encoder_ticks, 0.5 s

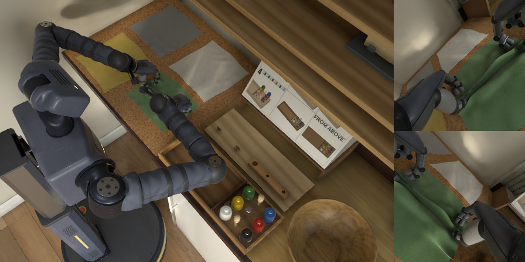R joints 77 15 -92 110 -140 83 -99, 472 63 15, 0 0 -100, 96 29 0, 15, tips 15 32 124, 23 62 125, 6 62 125, -10 40 66, -22 40 59. L joints 53 71 -67 134 40 -70 63, 449 253 16, 1 0 -100, -100 6 -1, 15, tips 15 -32 124, 24 -62 125, 6 -62 125, -10 -40 65, -22 -39 59. Torso joints 701. Base. Camera 67 -691 1332, 27 42 -87, 84 -55 0
2925,2223,1003,3305,453,2987,923,15,15,32,124,23,62,125,6,62,125,-10,40,66,-22,40,59,2648,2860,1288,3568,2508,1255,2766,15,15,-32,124,24,-62,125,6,-62,125,-10,-40,65,-22,-39,59,701,0,0,2048

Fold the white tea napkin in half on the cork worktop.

2934,2223,1011,3308,465,2993,920,26,15,27,124,23,66,125,6,67,125,-10,40,65,-22,39,60,2660,2860,1296,3569,2526,1245,2758,25,15,-27,124,24,-66,125,7,-67,125,-10,-40,66,-21,-39,60,701,0,0,2048
